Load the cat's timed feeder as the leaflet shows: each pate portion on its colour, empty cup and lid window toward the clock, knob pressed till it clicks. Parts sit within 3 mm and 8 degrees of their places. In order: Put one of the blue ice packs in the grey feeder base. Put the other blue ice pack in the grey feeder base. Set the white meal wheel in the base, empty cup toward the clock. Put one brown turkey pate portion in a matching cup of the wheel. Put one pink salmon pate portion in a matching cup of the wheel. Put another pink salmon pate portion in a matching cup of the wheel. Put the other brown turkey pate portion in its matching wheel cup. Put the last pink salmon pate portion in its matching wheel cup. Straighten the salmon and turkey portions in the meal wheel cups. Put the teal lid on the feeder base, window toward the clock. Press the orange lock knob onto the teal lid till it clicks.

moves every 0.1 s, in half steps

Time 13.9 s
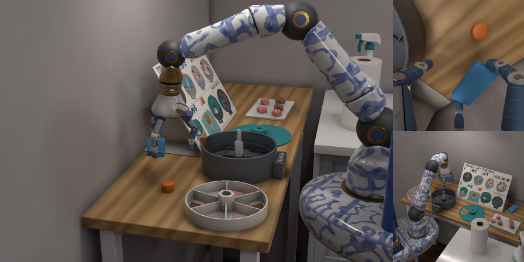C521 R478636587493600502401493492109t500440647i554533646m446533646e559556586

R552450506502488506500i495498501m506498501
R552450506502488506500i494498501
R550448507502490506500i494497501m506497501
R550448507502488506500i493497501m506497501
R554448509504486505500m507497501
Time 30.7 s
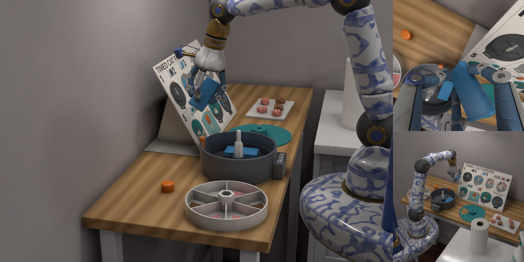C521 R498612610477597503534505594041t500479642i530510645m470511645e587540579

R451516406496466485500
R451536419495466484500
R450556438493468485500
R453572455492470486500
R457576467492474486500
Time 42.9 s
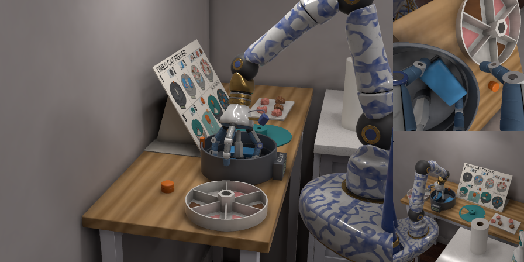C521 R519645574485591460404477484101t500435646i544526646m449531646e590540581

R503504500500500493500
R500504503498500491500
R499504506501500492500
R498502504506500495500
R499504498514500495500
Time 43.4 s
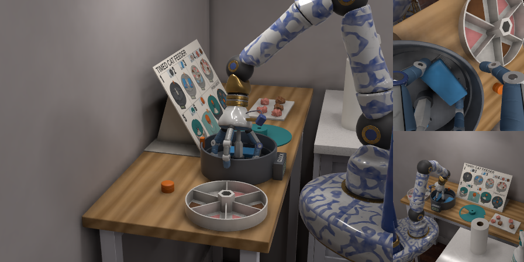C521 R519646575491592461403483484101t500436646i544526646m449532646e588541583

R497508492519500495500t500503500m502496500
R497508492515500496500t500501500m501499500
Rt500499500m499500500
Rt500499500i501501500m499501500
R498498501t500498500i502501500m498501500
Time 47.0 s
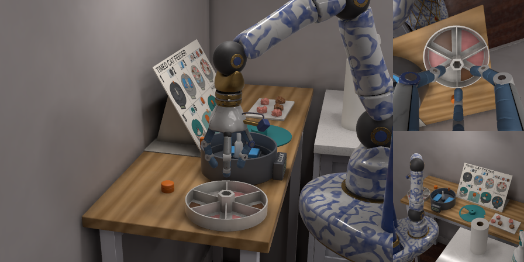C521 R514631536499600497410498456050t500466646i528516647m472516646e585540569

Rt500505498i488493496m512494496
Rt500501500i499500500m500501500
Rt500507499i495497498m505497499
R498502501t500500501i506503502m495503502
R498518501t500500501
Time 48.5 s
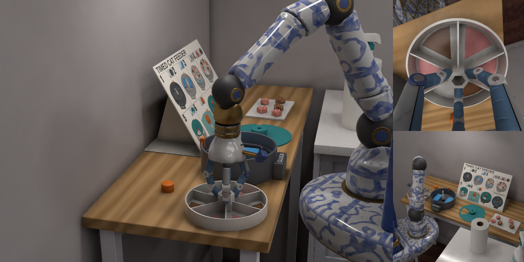C521 R514649537499600497410498456029t500477646i519511646m481511645e576544570

Rt500533479i461478467m538478468
Rt500532480i462478468
hold
Rt500531481
R500496500
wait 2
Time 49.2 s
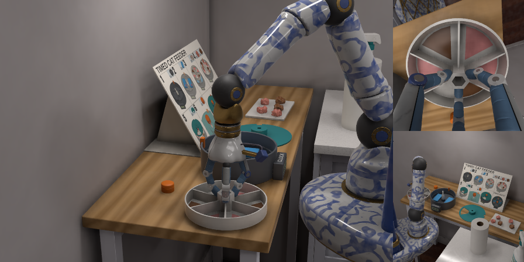C521 R514649537499600497410497456028t500478645i519512645m481511645e576544570

hold
R501480502
R501458502
R502426499
R501406502500502500500
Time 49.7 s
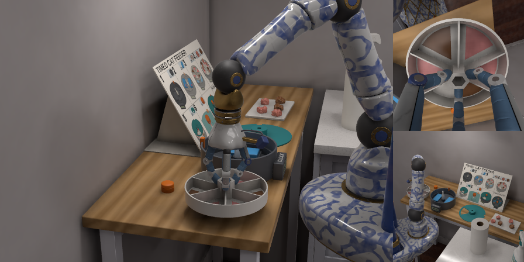C521 R514638537499600497410497456028t500478645i519512645m481511645e580542570

R503400510500512500500
R503408520502522499500
R505432526502532499500
R507458532500538497500
R507476535500540497500
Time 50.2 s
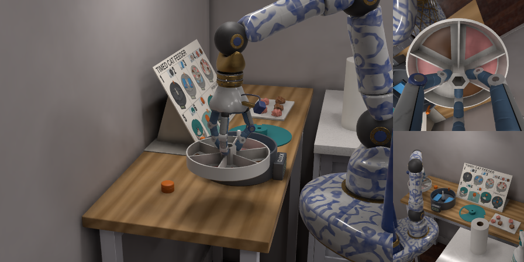C521 R515620543499600498402498479028t500478645i519512645m481511645e590539569

R507482535502540499500
R505488534500540500500
R507490535500540500500
R505492536502540499500
R507490535502540499500
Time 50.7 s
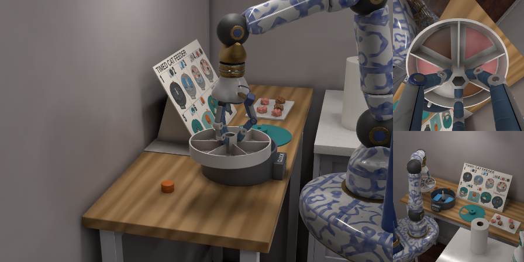C521 R517618552499600499401499515028t500478645i519512645m481511645e595538569

R508490534502540499500i463477468m538478468
R507490535502540499500
R507490535500540500500
R505490534500540500500
R508492534502540499500
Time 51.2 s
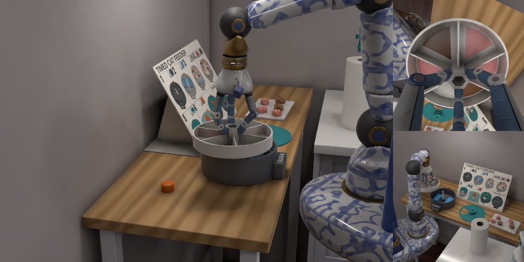C521 R519615561499600499413499550028t500478645i519511645m481511645e598537569

R507492535502540499500
R507490535501540502500
R505488534501540502500
R505490534500538500500
R507492535500538500500
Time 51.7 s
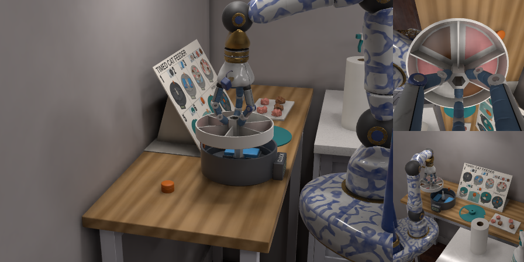C521 R520613570499600500436499577028t500478645i519511645m481511645e601537569

R507492535501540502500
R508490534503540500500
R507490535502540499500
R507492535500540500500
R505494534501540502500
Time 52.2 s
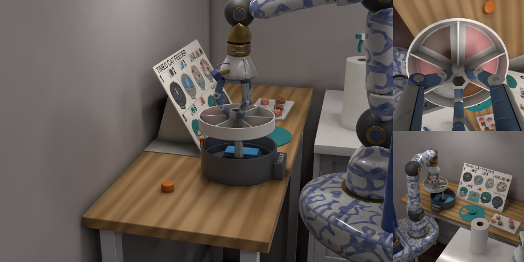C521 R522611578499600502468498595028t500478645i519511645m481511645e603537569

R505498534501540502500
R505502534500540500500
R507504535500540500500
R508508534501540502500
R508512534501538502500
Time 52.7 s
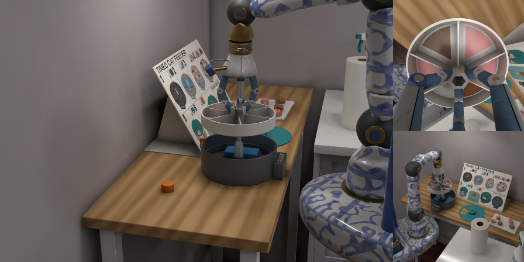C521 R524613587499600503504497600028t500478645i519511645m481511645e603537570

R507512532501536502500
R505512529501534502500
R504514522501526502500
R504516515500516500500
R502510506500508500500
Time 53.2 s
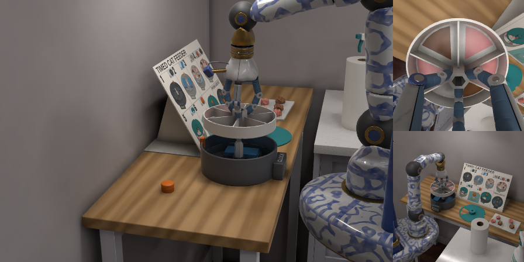C521 R525617593499600503527497596028t500478645i519511645m481512645e603537571

hold
hold
R500498500
R500502500
R500516500499500498500
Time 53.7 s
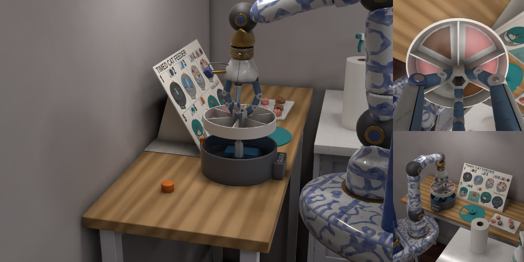C521 R525617593499600504527497596028t500478645i519511645m481512645e602537571

R502530499
R500542500
R502544499
R500538500
R498530501
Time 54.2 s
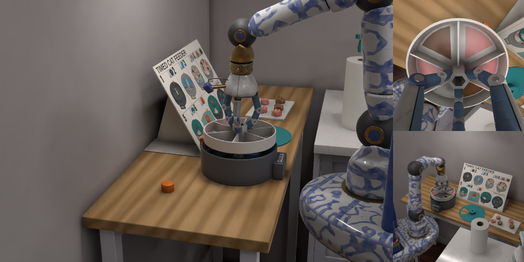C521 R525628593499600503527497596028t500478645i519511645m481512645e600537572

R498528501
R500528500
R500532500
R500536500t500524488i470481478m530482478
R500532500t500508497i488493495m512493495
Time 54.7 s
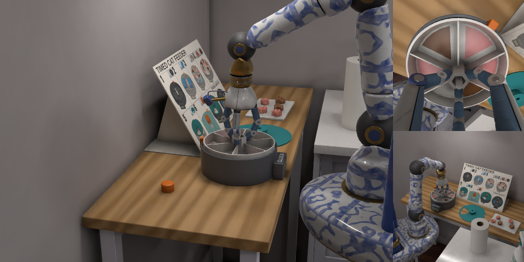C521 R525636593499600503527497596028t500478645i519511645m481511645e596538574

R500522500t500499500i500500501m500500501
R500510500i501501500m499501500
R500502500t500499499i501501499m499501499
Rt500499499i501501499m499501499
Rt500495500i505503500m495503500
Rt500493501i506503501m494503501
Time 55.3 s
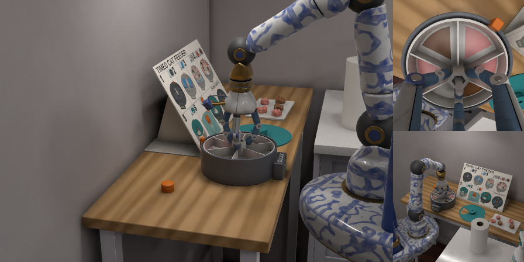C521 R525638593499600503527497596037t500474645i523513646m478514646e595538575

Rt500495501
hold
hold
hold
R500494500t500499501m499500500
R500488500
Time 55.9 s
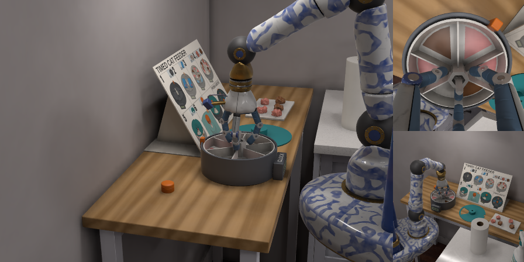C521 R525638593499600503527497596047t500468647i527516647m473516646e595538575

R500474500
R500456500t500501500i499499500m501500500
R500428500i499500500m501500500
R503410508502502499500
R516424538503506500500
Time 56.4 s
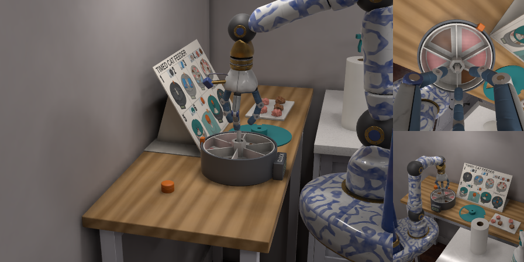C521 R525622594499600504528497596046t500469647i527516647m473516646e600537572

R530450573507512502500
R541476597508516504500
R546492606511518504500
R545500609512518506500
R545502609510518507500
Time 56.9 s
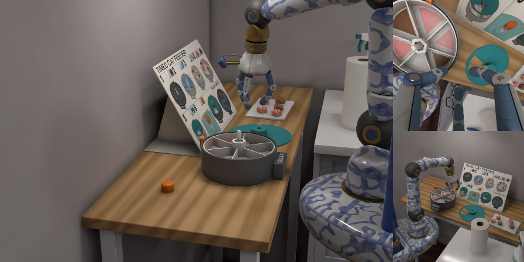C521 R536617619495599512542491590046t500469647i527516647m473516646e606536571

R547502608510518507500
R547502608510518507500
R547502608512518506500
R545502609510518507500
R545502609510516507500
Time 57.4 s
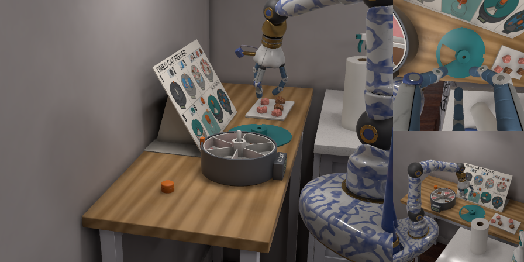C521 R548618647491598520557488582046t500469647i527516647m473516646e605537575

R545502609510516507500
R545502609510518507500
R545506609509518508500
R541512610503516508500
R536518611498516504500
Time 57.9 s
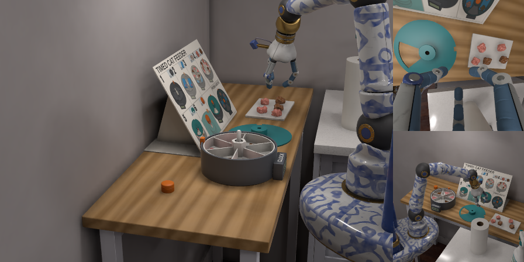C521 R560619675489596526569489572046t500469647i527516647m473516646e600539586

R531528613492514499500
R526538611486514495500
R521546610480512493500
R517550608476512491500
R514552600474510489500
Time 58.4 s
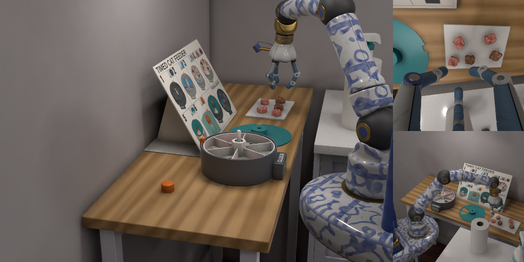C521 R567630703497599510576497564046t500469647i526516647m473516646e589554616

R512550589477510490500
R509546558485506494500
R503540528
R499522506500502500500
hold
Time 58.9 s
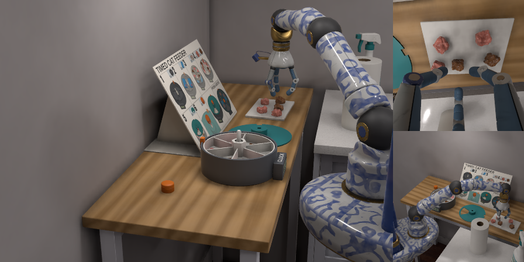C521 R569639713500600500579500561046t500469647i526516647m473516646e586573635

hold
hold
R498512501
R497530500500498500500
R496546498
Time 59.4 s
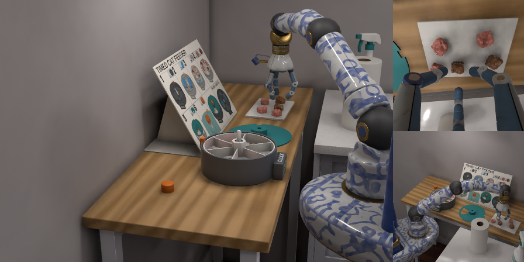C521 R568643714500600500579500562046t500469647i527516647m473516646e586574635

R496552498
R497548500
R498536501t500503500i498498500m502499500
R500520500t500509500i493495500m507496500
R500510500t500512500i490494500m510494500
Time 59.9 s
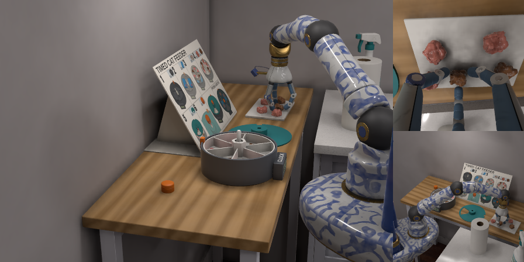C521 R568652714500600500579500562036t500475647i523513647m477514647e585576636

Rt500502499i497499499m502498499
Rt500503498i495497498m505497498
Rt500504498
Rt500505499i495497498m506497498
R500496500i495497498
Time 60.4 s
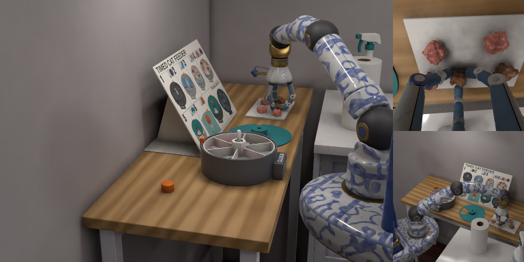C521 R568653713500600500579500562030t500477646i520511646m480512646e585575636

R500480500
R497462500503498500500i494497498
R480448497512494506500
R462442496522490509500e507444460
R448444494528486511500
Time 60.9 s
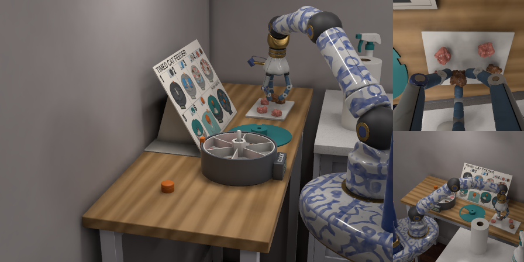C521 R562642713496599511575496566030t500477646i520511646m480512646e585569631

R442450494533484513500
R434456480533484513500
R429456463530482510500
R433466438520482507500
R440480418509484506500
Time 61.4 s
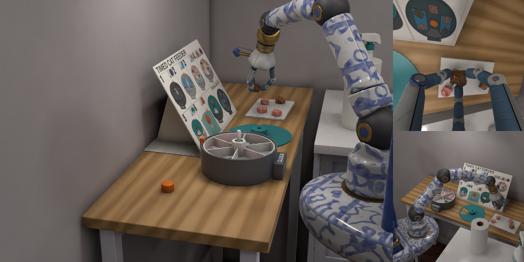C521 R545632705485593532565485574030t500477646i520511646m480512646e585554614

R446490403500484503500
R448494399496484501500
R451496399496486501500
R451496399496486501500
R451496399496486501500
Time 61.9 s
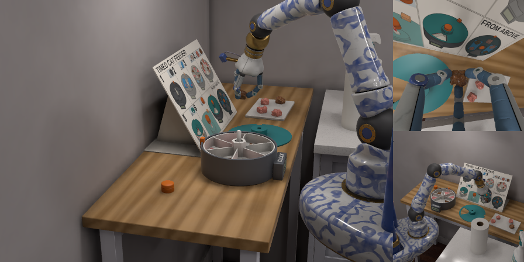C521 R531630678479594528555487582030t500477646i520511646m480512646e587545599

R449496400494484499500
R449496400494484502500
R450496398494486502500
R452496398496486501500
R450498398496484501500
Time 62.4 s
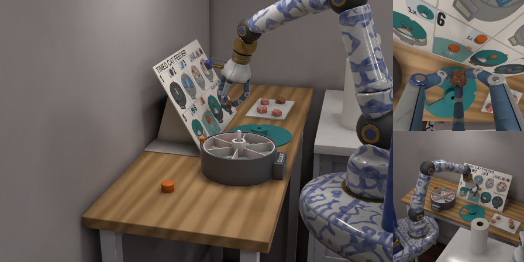C521 R518629652475594522544490589030t500477646i520511646m480512646e589541588

R451498399497484502500
R451496399495486504500
R451494399495486504500t500505498i495497498m505496498
R450496398496484501500
R457496397496484498500
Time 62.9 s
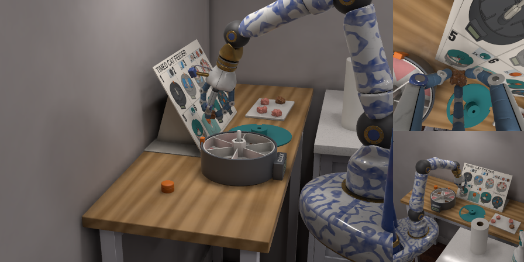C521 R505629626471594516531493595030t500478646i520511646m479512646e590540581

R467496394495484496500
R488498391494484489500
R506498390492484483500
R524500393492484476500
R539500400491484472500
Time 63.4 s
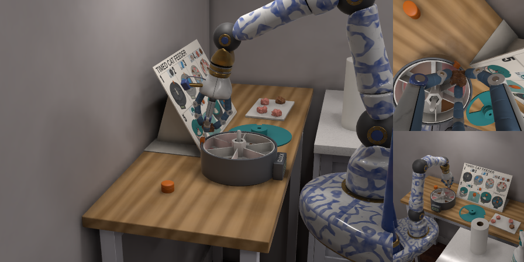C521 R505629598483598508517495598030t500478646i520511646m479512646e590539576

R547500406490486470500
R545500418489488473500
R531510441491490479500
R517518469496494488500
R507514487498498494500
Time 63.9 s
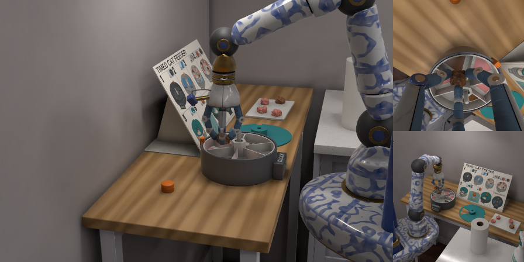C521 R514631582500600501508499600030t500478646i520511646m479512646e589539574

R505504496
hold
R500500503
hold
hold
R500512500499500498500
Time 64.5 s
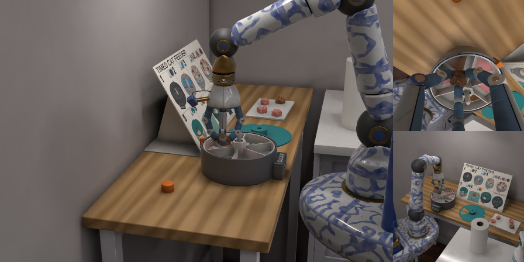C521 R514631582500600501508499600030t500478646i520511646m479512646e589539574

R498526501
R498536501
R498538501
R500532500
R500524500t500503499i496497499m504498499
